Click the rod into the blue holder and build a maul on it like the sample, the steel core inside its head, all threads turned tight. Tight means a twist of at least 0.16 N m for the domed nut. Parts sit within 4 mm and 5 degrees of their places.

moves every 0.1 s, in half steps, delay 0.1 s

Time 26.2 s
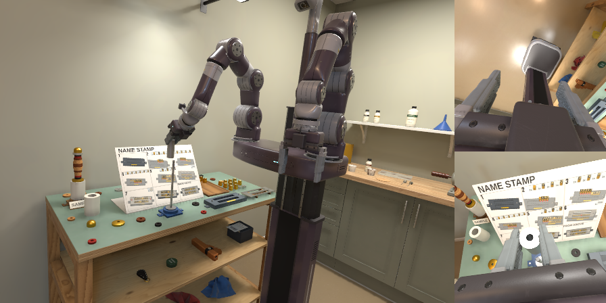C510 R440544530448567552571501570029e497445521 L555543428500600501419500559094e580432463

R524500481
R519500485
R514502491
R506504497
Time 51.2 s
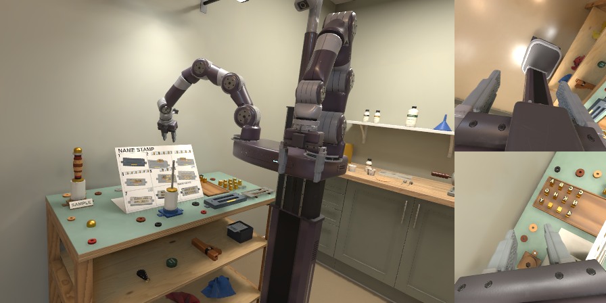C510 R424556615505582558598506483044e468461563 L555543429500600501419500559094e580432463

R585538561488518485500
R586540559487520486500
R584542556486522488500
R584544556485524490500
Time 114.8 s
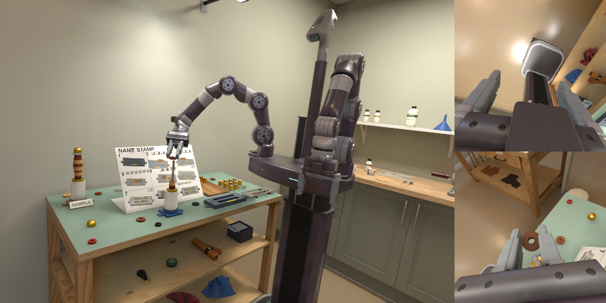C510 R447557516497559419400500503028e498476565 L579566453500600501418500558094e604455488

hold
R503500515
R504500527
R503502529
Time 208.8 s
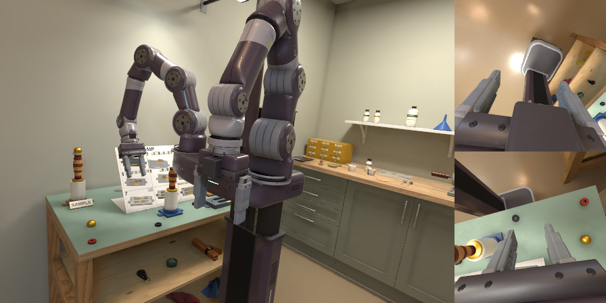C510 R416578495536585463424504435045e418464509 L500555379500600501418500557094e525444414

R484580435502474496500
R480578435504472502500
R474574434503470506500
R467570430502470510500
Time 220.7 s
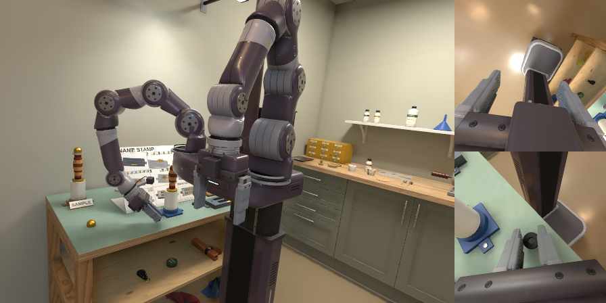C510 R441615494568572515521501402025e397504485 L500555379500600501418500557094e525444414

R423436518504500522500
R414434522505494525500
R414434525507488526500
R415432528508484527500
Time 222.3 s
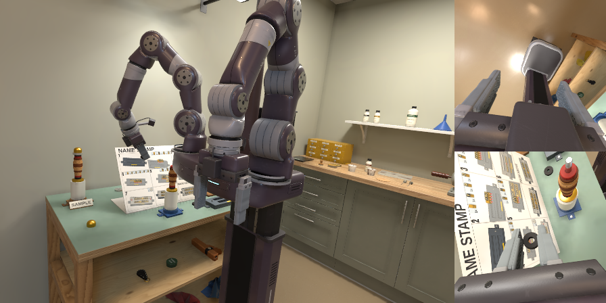C510 R418562527531582548557525422025e431452496 L500555379500600501418500557094e525444414

R615488513495504466500
R605488506494504468500
R593488499493504474500
R573488495495504479500
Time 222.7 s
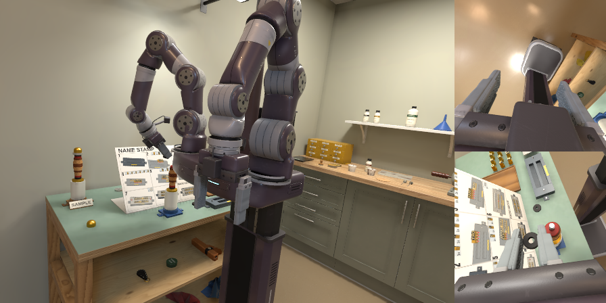C510 R441559531549574546560509420025e435451499 L500555379500600501418500557094e525444414

R555490495495504484500
R529494497
R510498498
R503500499501500498500
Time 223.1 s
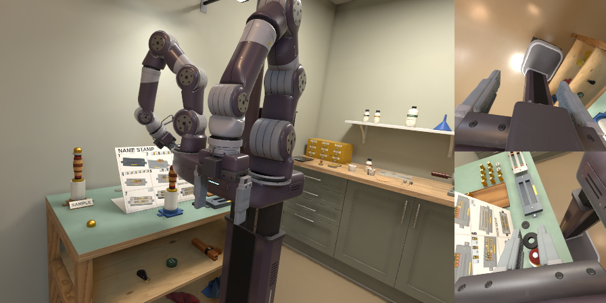C510 R452558530558570542558500419025e437451500 L500555379500600501418500557094e525444414

hold
hold
R489498492
R479500484
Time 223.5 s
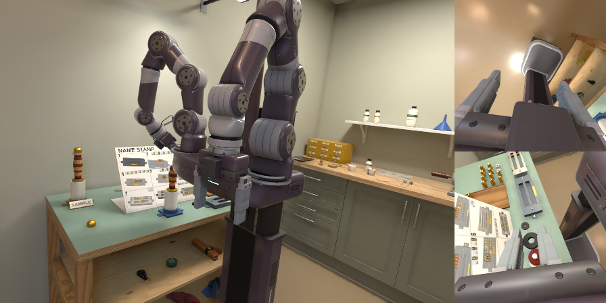C510 R453558530558569542558500419025e436451500 L500555379500600501418500557094e525444414

R480502483
R485504485
R490504493
R496504498
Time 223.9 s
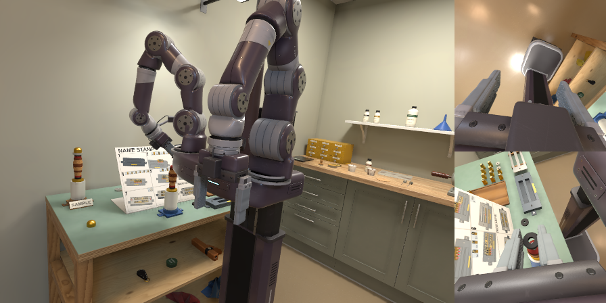C510 R448558527558569542559500419025e433452498 L500555379500600501418500557094e525444414

R500506500
R501508498
R501510498
R501510498
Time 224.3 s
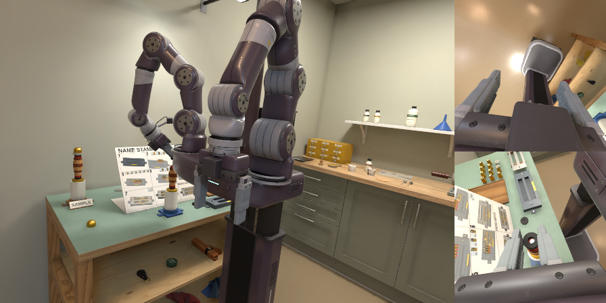C510 R448560526558569542558500419025e432453499 L500555379500600501418500557094e525444414

hold
hold
hold
R500510500
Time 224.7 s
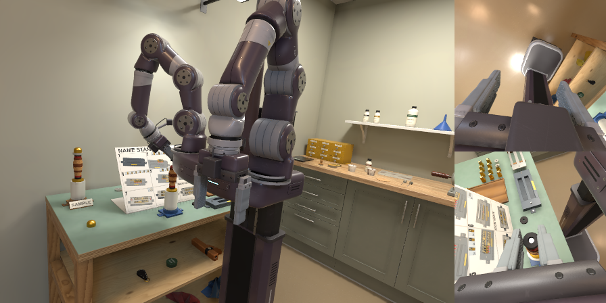C510 R448561526558569542558500419025e430454499 L500555379500600501418500557094e525444414

R500522500
R500522500
R500516500500500500515
R501508498
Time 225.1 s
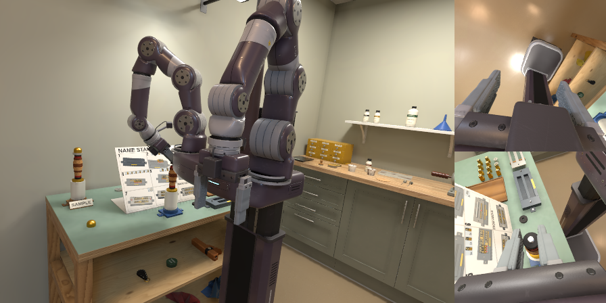C510 R448565526559569542558500419025e427457499 L500555379500600501418500557094e525444414

hold
hold
R500496500
R487484491
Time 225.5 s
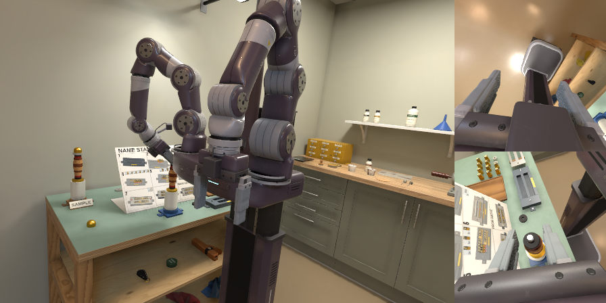C510 R448566526559569542558500419040e426458499 L500555379500600501418500557094e525444414

R471468482499500502517
R449462482497496505500
R429464489494494511500
R409476509492490519500
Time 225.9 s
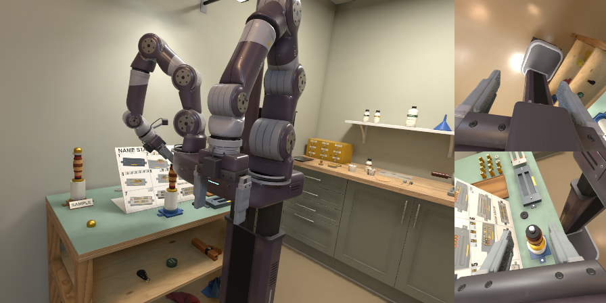C510 R441561523557571542559500420057e429454496 L500555379500600501418500557094e525444414

R394488530491484525500
R391490544492480528500
R392484547493480526500
R396476551494478524500
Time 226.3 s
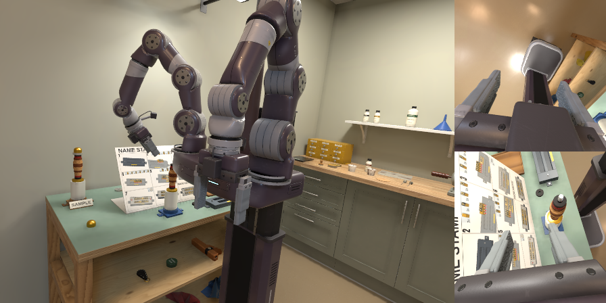C510 R421557528541581543567506426057e432451498 L500555379500600501418500557094e525444414

R400472556497476523500
R405470565498476521500
R411470571500476518500
R416474578501472514500
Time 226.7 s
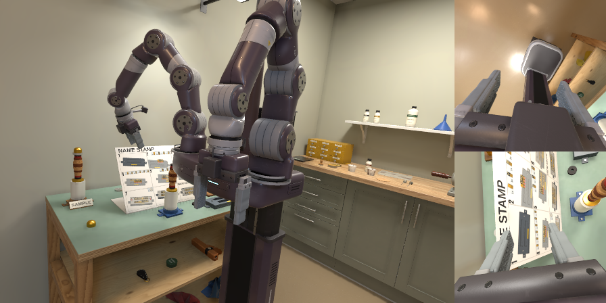C510 R400552540521587544576514437057e432450502 L500555379500600501418500557094e525444414

R420480582502470510500
R429494587500470504500
R438510592497470501500
R449534588495470497500
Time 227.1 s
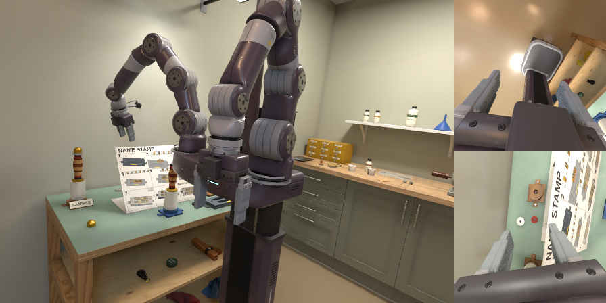C510 R383548557507589546586518453057e428452509 L500555379500600501418500557094e525444414

R459556582492470494500
R470574570490474493500
R478586559489476492500
R485596546488478493500
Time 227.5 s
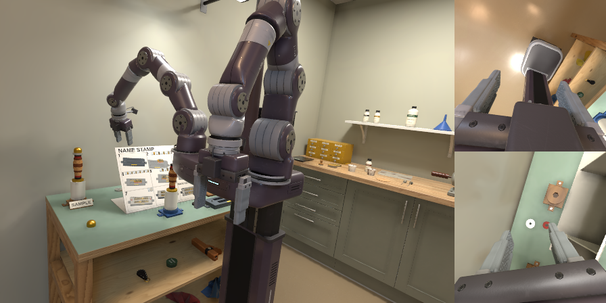C510 R374560574503592540595511470057e419463522 L500555379500600501418500557094e525444414

R488602536488482493500
R490606527487484495500
R491608518486484497500
R489610508485484499500
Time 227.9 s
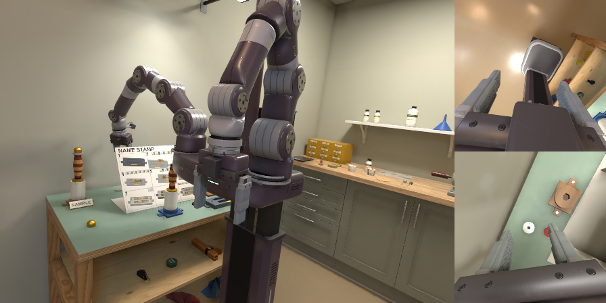C510 R370581582504595531598502482057e411480533 L500555379500600501418500557094e525444414

R487608502485486499500
R487600495487488500500
R486590493489490503500
R487568491493492505500
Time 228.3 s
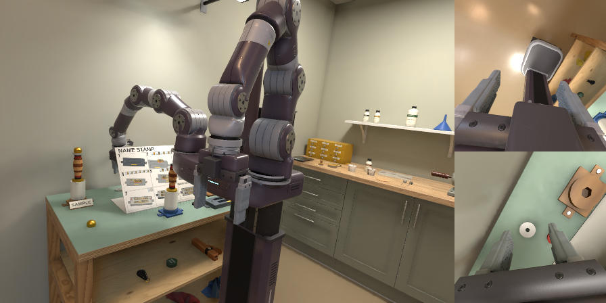C510 R368604583503598520600498492057e406500540 L500555379500600501418500557094e525444414

R491548491494494503500
R495524493
R499508497
hold
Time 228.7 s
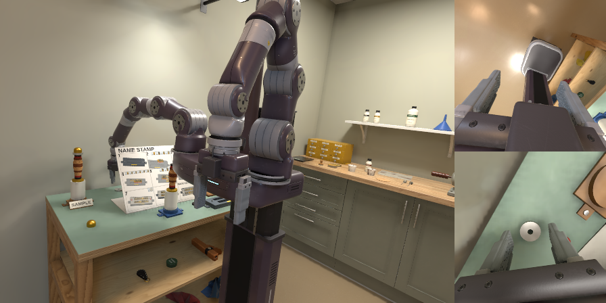C510 R365615581501599515600499496057e405510541 L500555379500600501418500557094e525444414

hold
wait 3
R502498496
hold
hold
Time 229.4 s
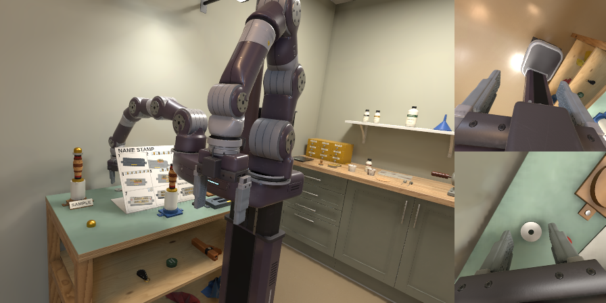C510 R365615581501599515600500496057e405510541 L500555379500600501418500557094e525444414

hold
R501516498
R501534498
R501540498
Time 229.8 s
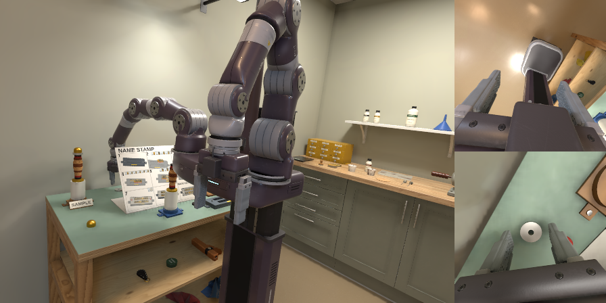C510 R365618581501599515600500496057e405511541 L500555379500600501418500557094e525444414

R501532498
R501518498
hold
hold
